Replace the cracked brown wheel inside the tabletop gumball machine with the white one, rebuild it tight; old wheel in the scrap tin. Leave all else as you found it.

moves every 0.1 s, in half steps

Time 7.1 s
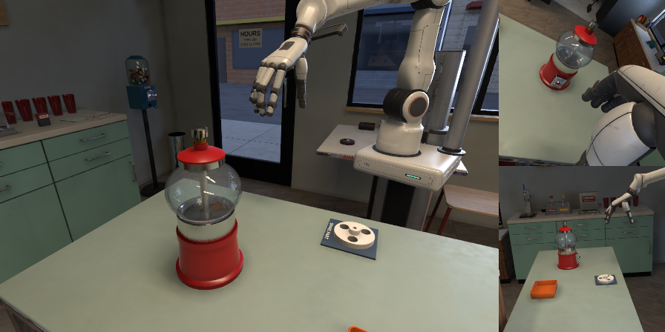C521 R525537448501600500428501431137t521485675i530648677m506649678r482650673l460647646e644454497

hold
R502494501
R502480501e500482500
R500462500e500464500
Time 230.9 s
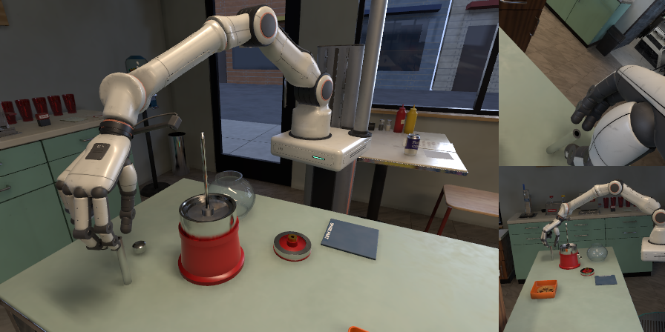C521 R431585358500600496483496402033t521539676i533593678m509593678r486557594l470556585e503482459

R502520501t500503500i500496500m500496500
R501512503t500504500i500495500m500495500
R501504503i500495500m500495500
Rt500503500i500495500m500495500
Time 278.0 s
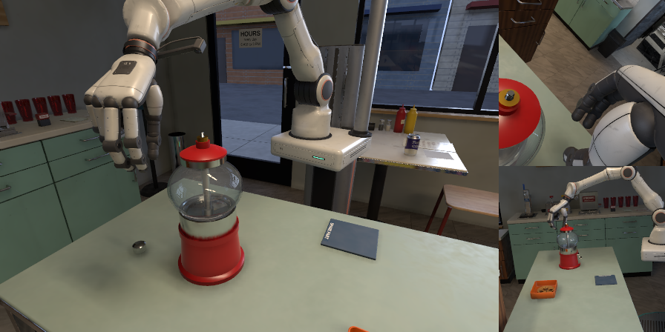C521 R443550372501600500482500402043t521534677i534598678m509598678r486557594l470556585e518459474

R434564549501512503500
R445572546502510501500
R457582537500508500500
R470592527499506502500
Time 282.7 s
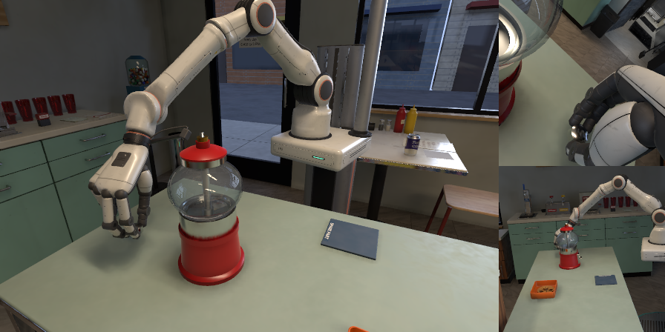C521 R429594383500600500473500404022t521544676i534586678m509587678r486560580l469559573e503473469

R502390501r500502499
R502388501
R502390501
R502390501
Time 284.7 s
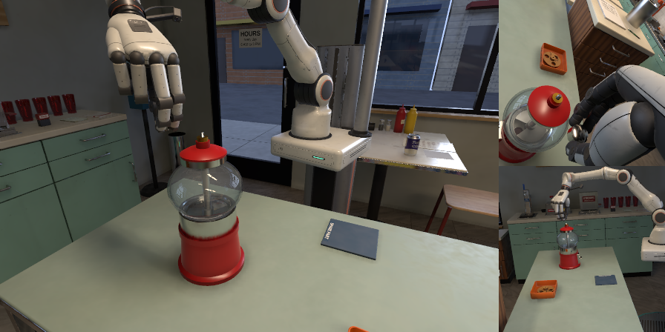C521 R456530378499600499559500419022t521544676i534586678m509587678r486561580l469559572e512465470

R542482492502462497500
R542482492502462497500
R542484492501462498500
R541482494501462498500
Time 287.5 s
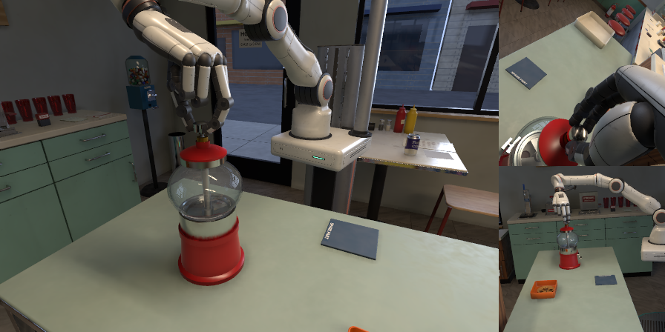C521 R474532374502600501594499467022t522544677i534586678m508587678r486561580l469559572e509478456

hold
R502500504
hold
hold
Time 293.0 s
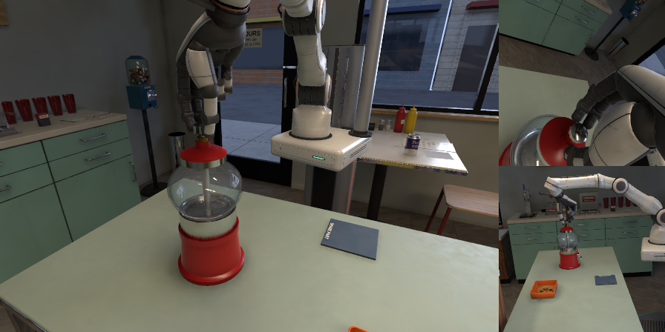C521 R475532373500600501450499587039t521537677i533596678m509597678r486557593l470554582e533476444

R500498504498498499500
R500496504500490500500l500501502
R499496506500480500500
R500496504500462500500
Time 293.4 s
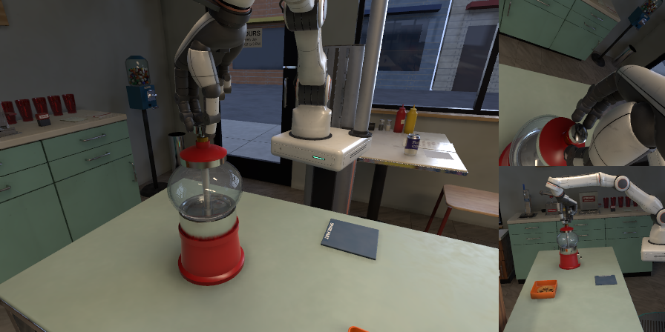C521 R474532374500600501440499580039t521537677i534596678m508597678r486557593l469556584e534472446

R500496504500446500500l501500500
R501494505500436500500
R500496504497428501500
R501496503497424501500
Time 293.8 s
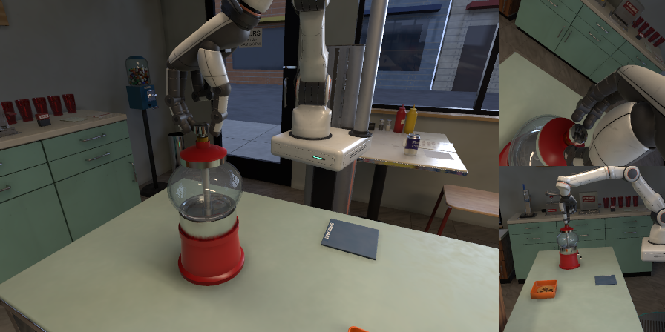C521 R474533374501600502409500541039t521537677i534596678m508597678r486557593l470555584e540459459

R502496504497420501500
R501496505497416501500
R500496507497414501500
R500496504497412501500
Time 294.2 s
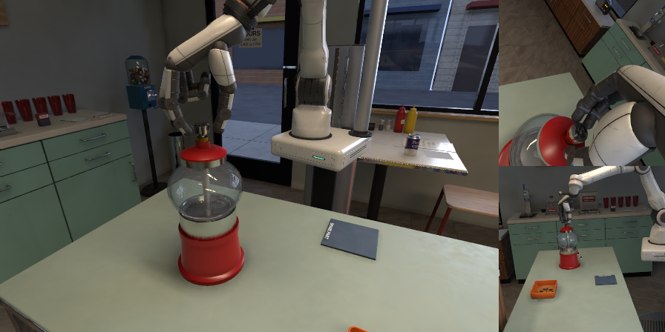C521 R475533374501600503402502479039t521537677i534596678m508597678r486557593l470555584e545448477

R500496504496414500500
R499494506496430500500
R497494505495446501500
R498496503497450501500
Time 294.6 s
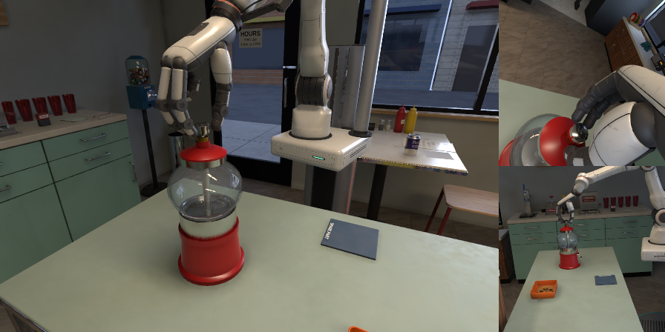C521 R475532374500600502425501434039t521537677i534596678m508597678r486557593l470555584e546445487

R498498503497450501500
R498498503498452499500
R497498505498454499500
R498496503498454499500
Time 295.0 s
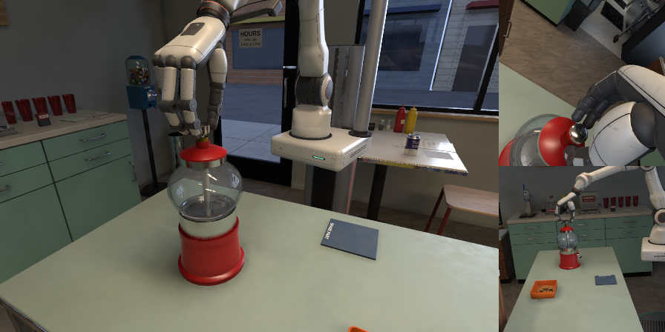C521 R474532374500600502453501412039t521537677i534596678m508597678r486557593l470555584e544445488

R500498504498452499500
R498498503498450499500
R498498503498448499500
R499498502499444497500
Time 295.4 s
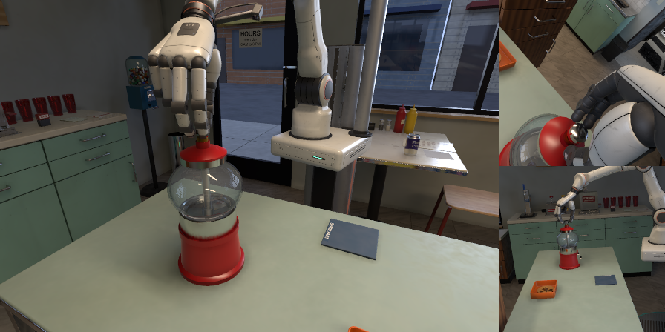C521 R474532374499600501490501400039t521537677i534596678m508597678r486557593l470555584e539446486

R499498502499442497500
R499498502499438497500
R501498503499428497500
R498498503499422497500
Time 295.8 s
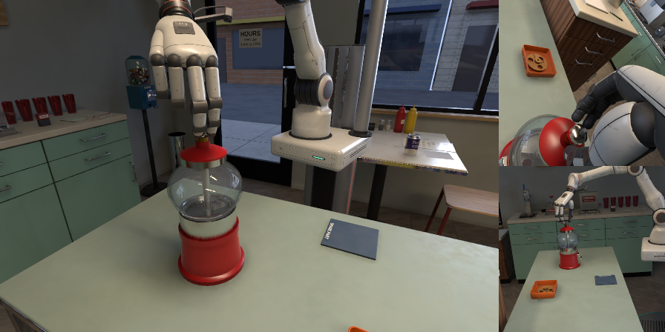C521 R474532374499600500533501406039t521537677i534596678m508597678r486557593l470555584e529452479

R499500502501422498500
R499500502502424497500
R501500503502426497500
R499500502502430497500
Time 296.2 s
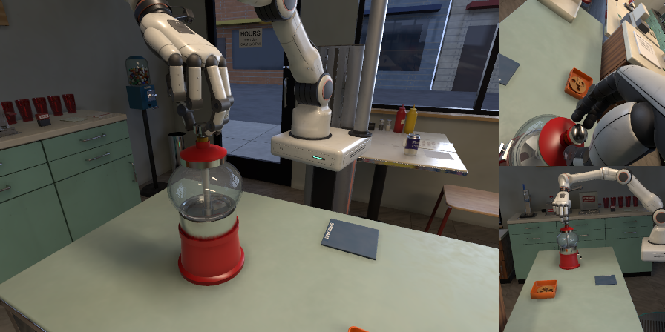C521 R474532374499600499583500444039t521537677i534596678m508597678r486557593l470555584e517464466

R502500501504438498500
R502500501504454498500
R503500502504472498500t500504500i500497500m500497500
Rt500505500i500495500m500492500
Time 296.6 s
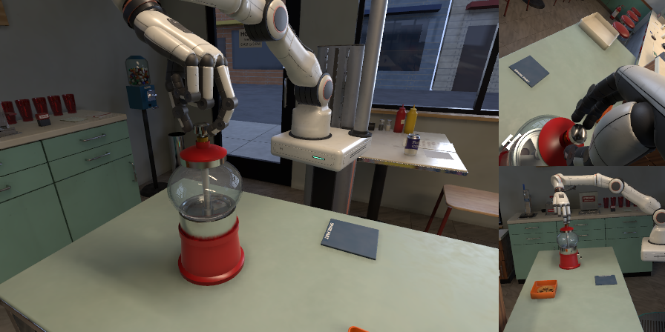C521 R474532374500600500596500471035t521539677i534595678m508595678r486557593l470555584e510478456

Rt500505500i500495500m500496500
Rt500505500i500495500m500496500
R501498503500500500500t500501500i500499500m501500500
R501498503t501511497i499496499m500495499r500500498l500500499
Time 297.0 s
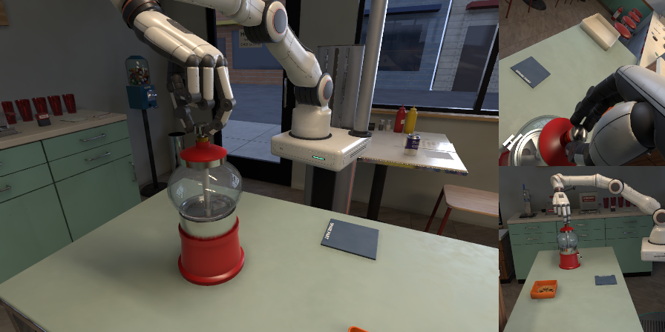C521 R474532374500600500596500471027t521542677i534590678m509590678r486557593l470555584e509480455

Rt502526491i498489496m500488495r500500496l500500496
Rt504540483i497481493m499482491r500500496l501500496
R502498504500502500500t504540483i498481493m499482491r500500496l501501496
R502496504500508500500t505542483i497479493m499480492r500500496l501501496
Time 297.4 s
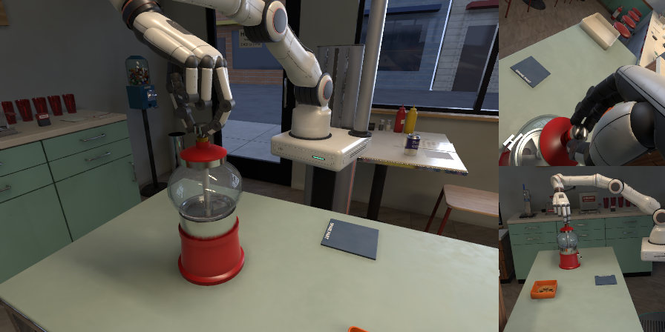C521 R474532374500600501595500470021t521546676i534588677m509588676r486557588l470556579e509479455

R503496502500518500500t505542482r500501496
R502496504500536500500t505540483i497481493m499481492r500501496l500501497
R502496504498552499500t504535486i498484494m499483493r500501496l500501497
R502496504497564501500t504529489i498487495m499486494r499501496l500501497
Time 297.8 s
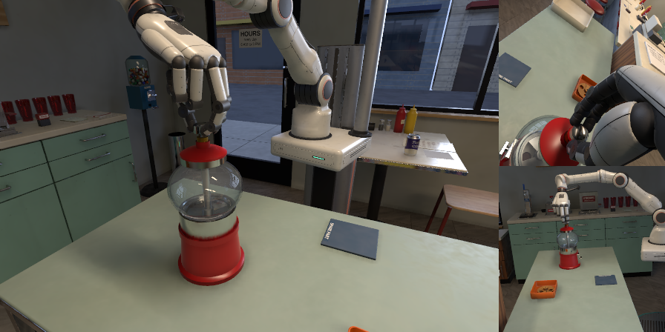C521 R474532374501600501582500443021t521546676i534587677m509588677r486558583l470558575e513470462

R502496504499572502500t504526491i498489496m499488495r499501497l500501497
R502496504499578502500t503523493i498490497m499489496r499502498
R502498504496582502500t503522493i498491497m500490496r500502498l500501498
R502498504496584502500t503521493
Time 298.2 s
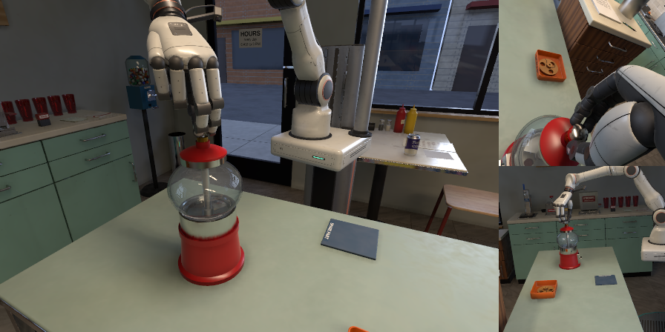C521 R474532374501600502537501407022t521545676i534588677m509588677r486560580l469559572e525455475

R502496504496578502500t503523493i498490497r500502499
R502496504498570503500t504527491i498488496m500487495
R502498504498564503500t504530489i498486495m499486494
R501498503498556503500t504529490
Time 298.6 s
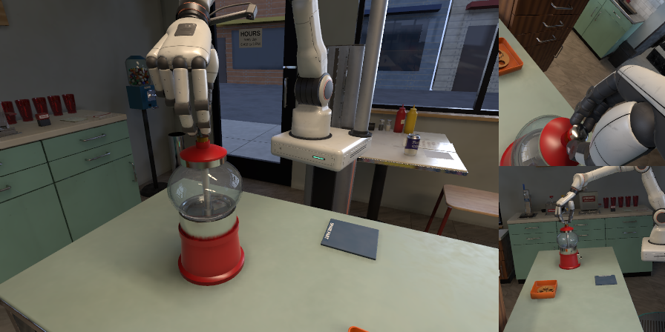C521 R474532374501600501486501401021t521546676i534588677m509588677r486561580l469559572e537447485

R501498503501550503500
R501498503501550503500
R501498503499548502500
R501498503499546502500t504530489m500486494
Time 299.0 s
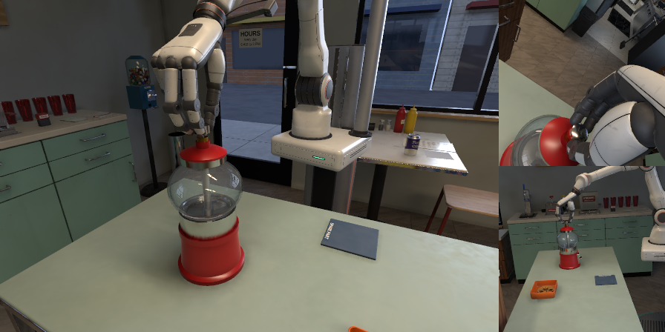C521 R474533374501600500451501413021t521546676i534588677m508588677r486561580l469559572e543445488

R501498503501546503500
R501498503502546501500
R501498503502548501500
R501498503502554501500
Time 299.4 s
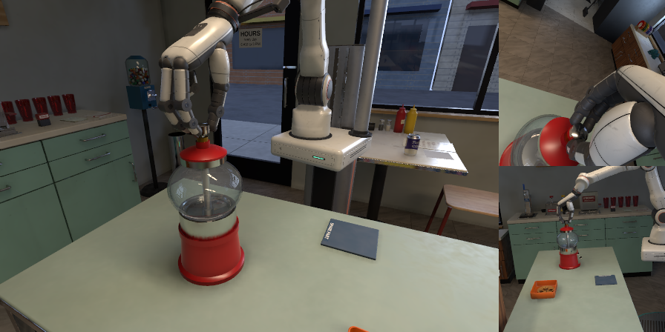C521 R475533374501600501423501436021t521546676i534588677m509588677r486561580l469559572e546445488

R501498503500558500500
R501498503499560502500
R501498503502570501500
R499498502503584499500
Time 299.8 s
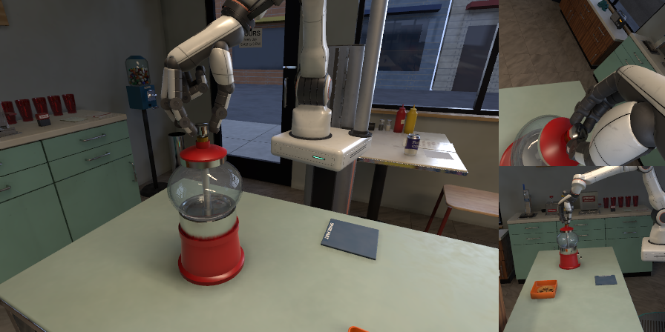C521 R475533374501600500402501482021t522546676i534588677m509588677r486561580l469559572e546446481

R499498502503588499500i497485495m499485494
R499498502502588501500
R498498503503584499500
R498496503503578499500
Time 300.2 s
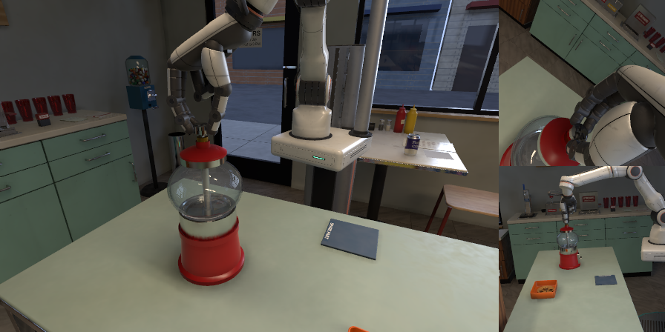C521 R474532374500600500411500545021t522545676i534588677m508588677r486561580l469559572e542456464

R498496503503574499500
R500498504502568497500t503529490i497486496m500487495
R499498506502558497500t503528491
R500498504501544498500
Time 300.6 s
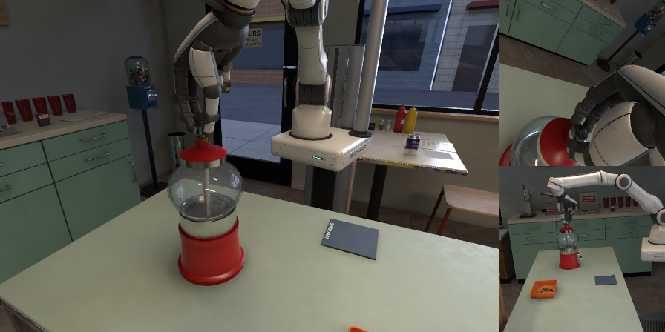C521 R474532373499600501442499582022t522545676i533588678m509588677r486561580l469559572e535470448

R500498504499528497500t502523493i498489497m500490496
R501498505499514497500t501509497i499495498m500496498
Rt501500500i500500499m500500499
Rt500499500i500501500m500501500
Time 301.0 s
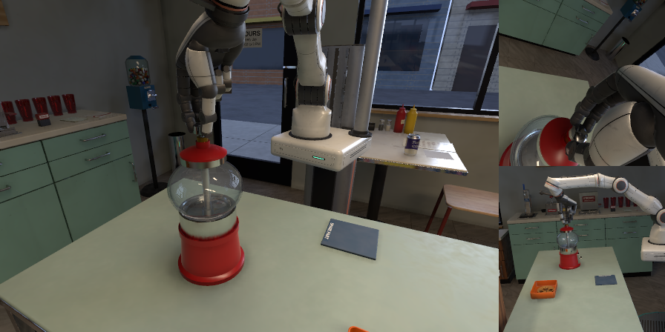C521 R474532374500600500450499587024t522544676i534589677m509588677r486561580l469559572e533475444

Rt500499500i500502500m500501500
Rt500499499i500502500m500502500
Rt500496500i500504500m500505500r500500501l500500501
Rt500493500i500506500m500506500r500500504l500499502
Rt500495500i500504500r500499506l501497507
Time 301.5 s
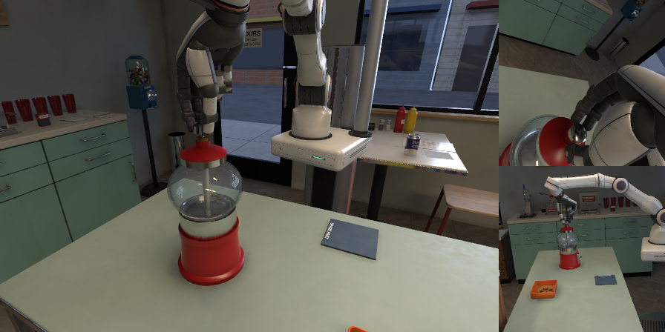C521 R475532374500600501450500587034t522539676i534594678m509594677r486561581l469559573e533475444

Rr500495507l502496507
Rr500497508l501498507
Rr500498506l501500505
Rr500501504l500501504
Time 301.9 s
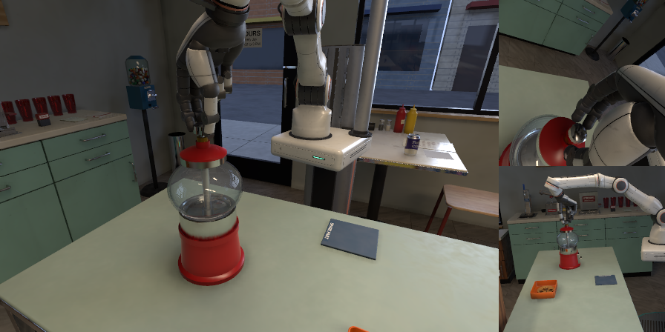C521 R475532374500600501450500586038t522536676i534596678m509596677r486557591l470555582e533475444

Rr500500503l500500502
Rl500500502
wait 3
R499498506
hold
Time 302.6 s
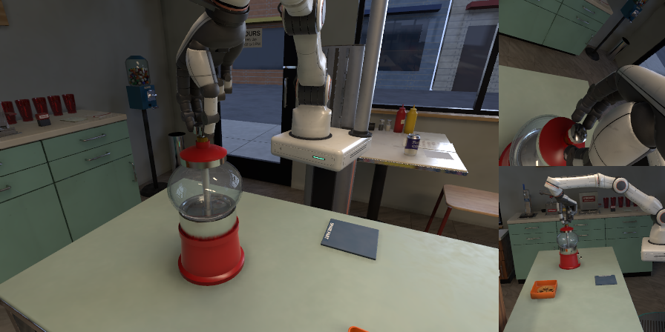C521 R475532374500600501450500586038t522536676i534596678m509596677r486557594l469556585e533475444

hold
hold
R499498502500492500500
R499498502500480500500
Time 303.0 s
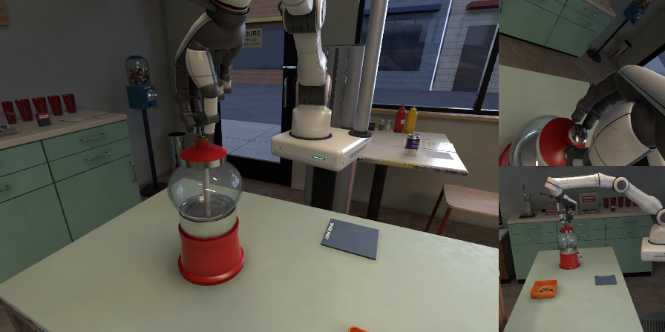C521 R474533374500600501446499584038t522536676i534596678m509596677r486557594l469556585e533474445

R501496503500462500500
R501496505500446500500
R501496505499434502500
R501496503497428501500
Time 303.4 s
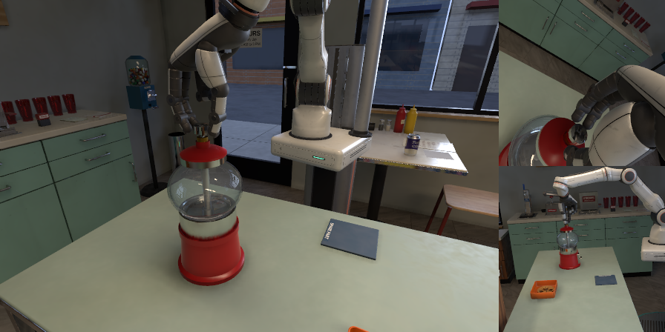C521 R474533374500600502416499554038t522536676i534596678m509596677r486557594l469556585e539462455

R501496503497424501500
R500496504497420501500
R501496505497416501500
R501494505497414501500
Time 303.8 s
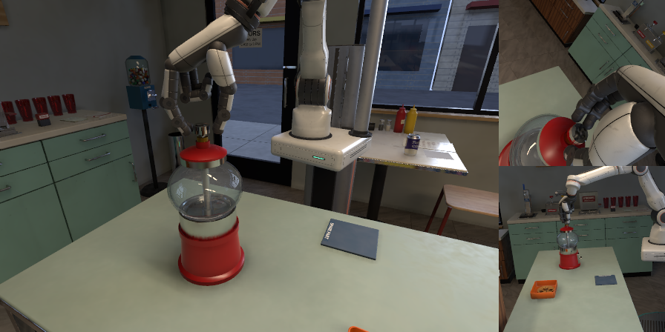C521 R475533374501600502400501495038t522536676i534596678m509596677r486557594l469556585e544450473

R500496504497412501500
R499496506497418501500
R499496506496432500500
R500494504496446500500
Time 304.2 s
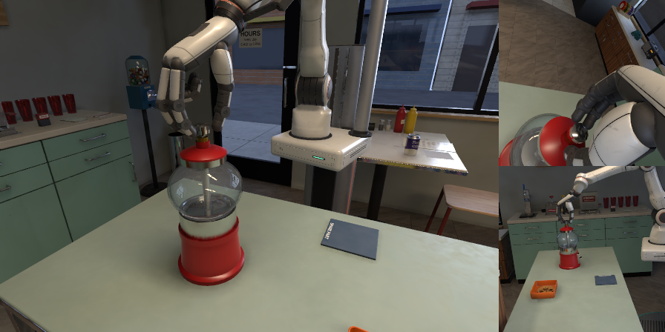C521 R475533374501600502419502442038t522536676i534596678m509596677r486557594l469556585e546445485

R500496504497450501500
R498496503497450501500
R497498505498452499500
R497498505498452499500
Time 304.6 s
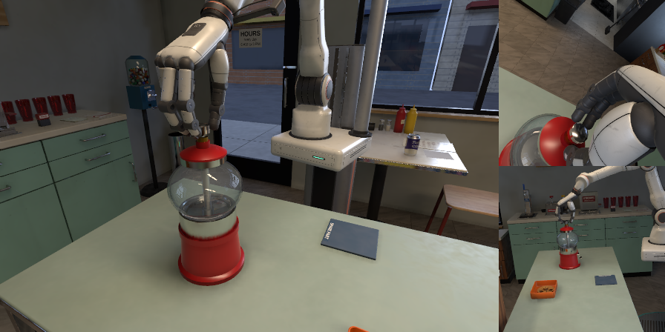C521 R475533374500600502446502416038t522536676i534596678m509596677r486557594l469556585e545445488

R498498503497452498500
R498498503497452498500
R498498503498452499500
R499496502498448499500
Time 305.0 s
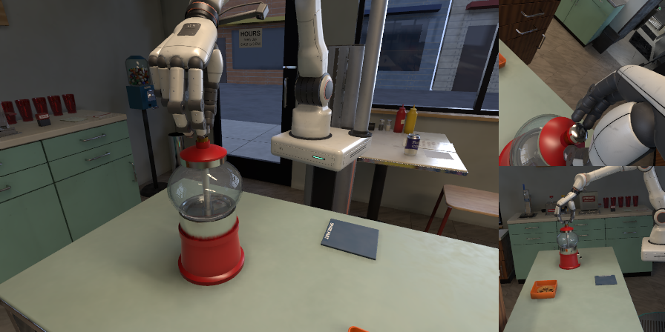C521 R474533374500600501480501402038t522536676i534596678m509596677r486557594l469556585e541446487

R499498502498444499500
R499498502499444497500
R498498503499438497500
R499498502499428497500
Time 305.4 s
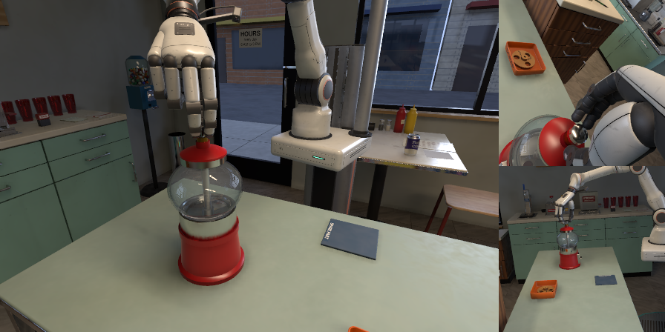C521 R474532374499600500519501402038t522536676i534596678m509596677r486557594l469556585e532450481

R499498502501422498500
R499500502501422498500
R500500504502422497500
R500498504502426497500
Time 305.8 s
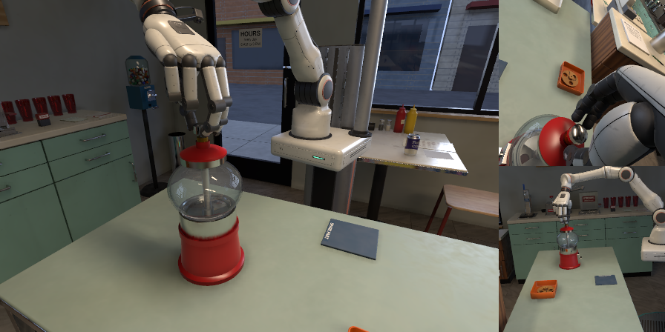C521 R474532374499600500575500434038t522536676i534596678m509596677r486557594l469556585e519461469

R499498502502432497500
R502500501504438498500
R502502501504456498500
R503500502503474499500t500502500i500498500m500498500
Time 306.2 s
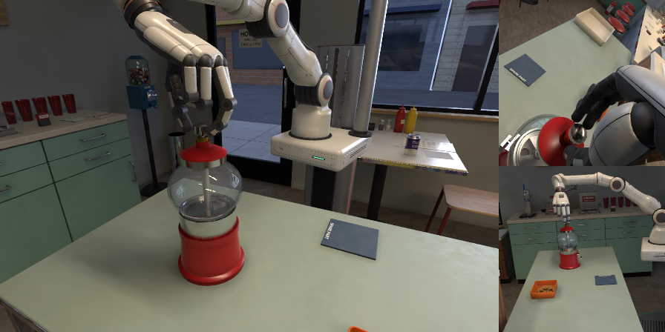C521 R474532374500600499595500468038t522536676i534596678m509596677r486557594l469556585e510476457

R502498504503488499500t500508500i500492500m500496500
Rt500509500i500496500
Rt499503500i500496500m500496500
R501500503t499497500i500497500m500496500
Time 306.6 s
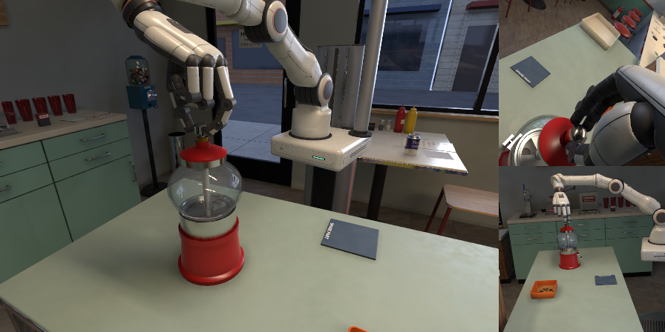C521 R474532374500600500596500471028t522542676i534591678m509592677r486557594l469556585e509479455

Rm500496500
Rt501510498i499497499m500497499r500500499l501500499
Rt503527492i498490496m500491495r500500496l501500496
Rt504535488i497485495m499486494
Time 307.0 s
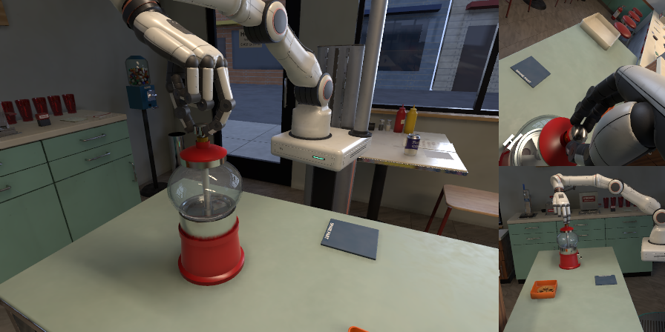C521 R474532374500600501596500471023t521544676i534589677m509589677r486557591l470556582e509480455

Ri498485495m499486494r500500496l501501496
Rt503533488i497483494m499485493r500500496l501501496
R502498504500508500500t504534487r500500496
R502498504500520500500i497482494m500485493r500501496l500501497
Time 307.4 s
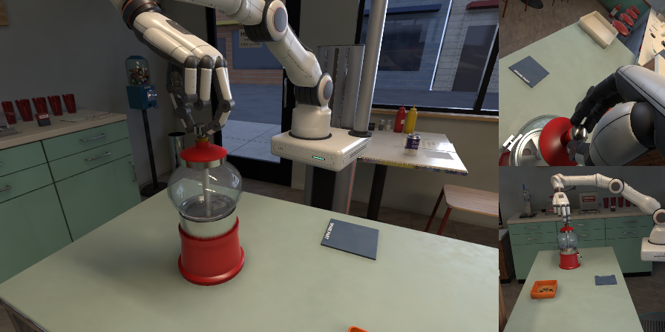C521 R474532374500600501594500467022t521545676i533588677m508588676r486557586l470557578e509479456

R501498503500536500500t505537486i497481494m500484493r499501496l500501497
R501498503497552501500t505541483i497479493m500481492r499501496l500501497
R502498504497564501500r499501496l500501497
R502498504497572501500t505539484i497480492m499482492l500501497
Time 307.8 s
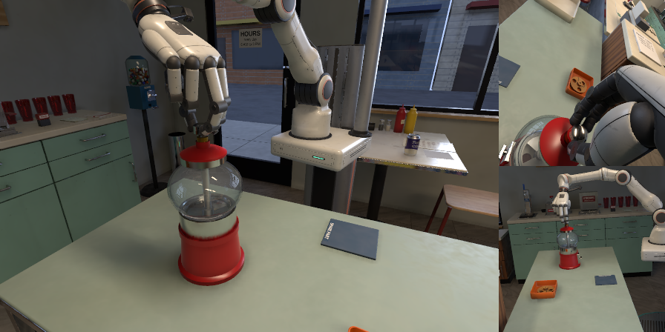C521 R474532374501600502573500432022t519545676i534587677m509588677r486558581l469559574e516466465

R501498503497578501500t506537486i497483494m499483493r500502498l500501498
R502498504496582502500t506534488i497485495m499485494
R502498504498582503500t506530489i497486495m499487494r500502499
R502498504498576503500t506528491i497487496m499488495r499502499
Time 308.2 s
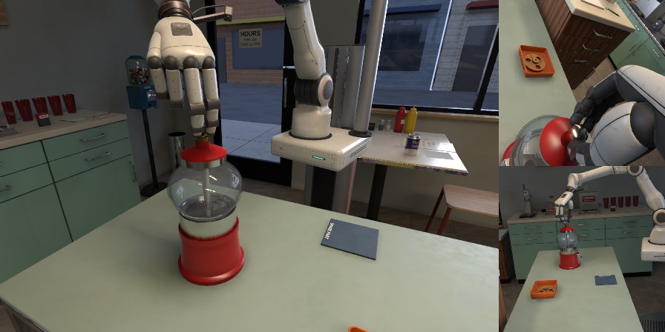C521 R474532374501600502529501404022t519545676i534587677m509588677r486560580l469559572e529452478

R501498503498568503500t506526491
R501498503498564503500i497487496
R501498503498558503500t505526492m500489496
R502498504499550502500t505528491i497485495m500488495
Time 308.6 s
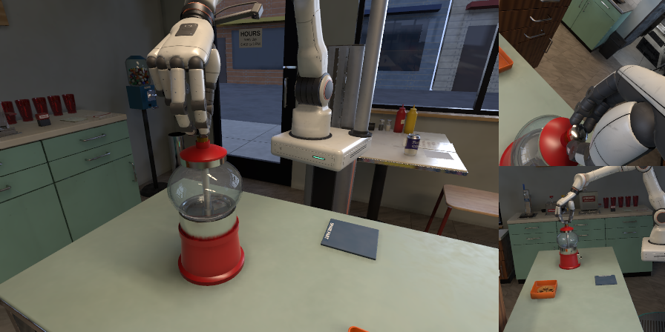C521 R474532374501600501476501403022t521545676i534588678m508588677r485561579l469559572e539446486

R501498503501548503500t505529490
R501498503501548503500
R502498504501546503500t504527491
R501498503501546503500
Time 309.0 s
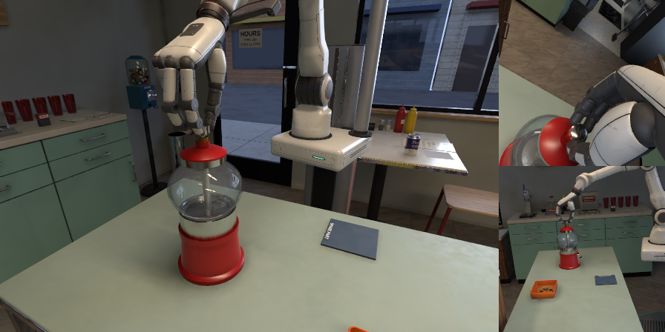C521 R474532374501600501448501415022t521545676i534588678m508588677r485561579l469559572e544445489

R501498503502548501500
R501498503500548500500
R501500503502552501500
R501500503502558501500
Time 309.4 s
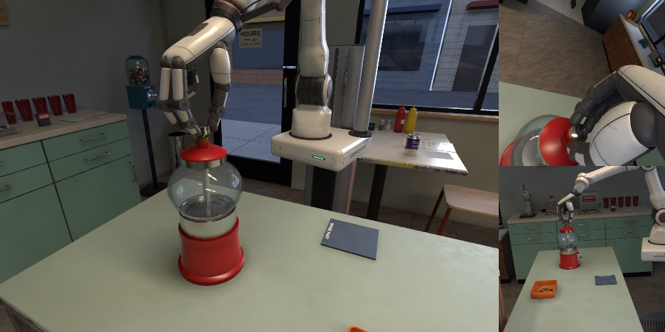C521 R475532374501600500420501440022t521545676i534588678m508588677r485561579l469559572e546445487

R501498503502564501500
R501498503502572501500
R499500502502582501500
R499498502502586501500
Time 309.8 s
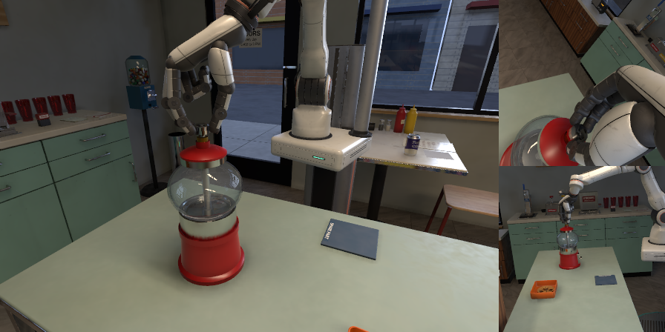C521 R475532374500600500400500490022t521545676i534588678m508588677r485561579l469559572e545448477

R499498502503588499500
R499498502503586499500t504527491i497486495m500489496
R498498503503578499500
R498498503504572498500
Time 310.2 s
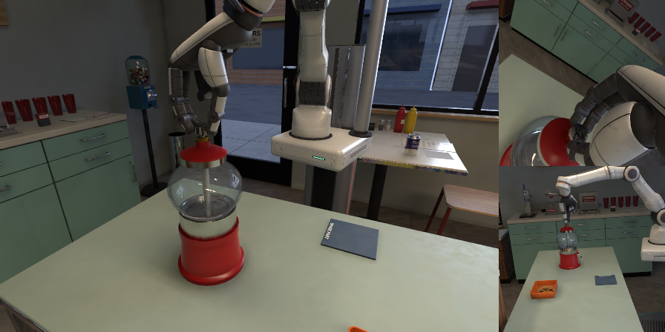C521 R474532374499600500418499557022t521545676i534588678m509588677r485561579l469559572e540459459

R498498503502566497500
R500498504501560498500t504526491m500490495
R500500504501546498500m500490496
R500500504499528497500t503522493i498489496m500492496
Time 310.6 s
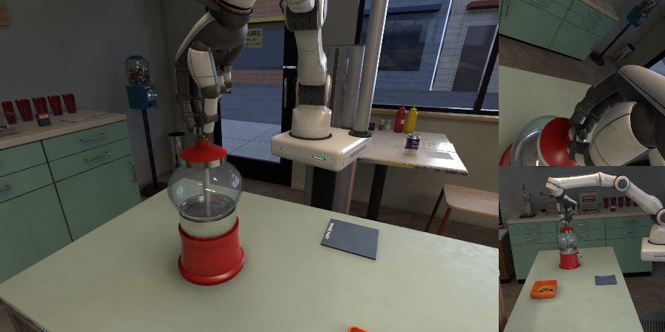C521 R474532373499600501445499583022t521545676i534588678m509588677r485561579l469559572e534473446

R500500504499514497500t501509498i499495499m500496499
Rt500499500i500501500m499500500
Rt500499500m500501500
Rt500499500i500502500m500502500
Rt500498500i500502500m500502500
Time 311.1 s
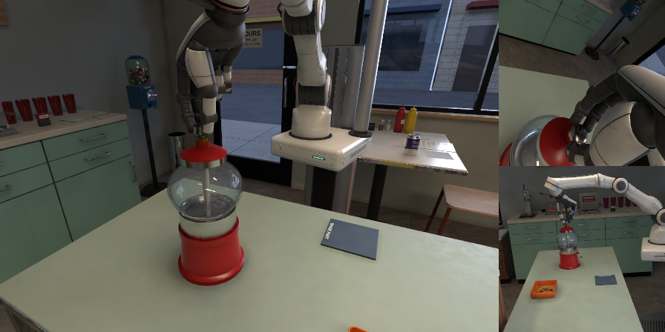C521 R474532374500600500450500587027t521542676i534590678m509590677r485561579l469559572e533475444

Rt500496500i500504500m500505500r500500501l500500501
Rt501494500i500505500m500505500r500499502l500500504
Rt501496500r500497509l501497507
Rr500498506l501498504
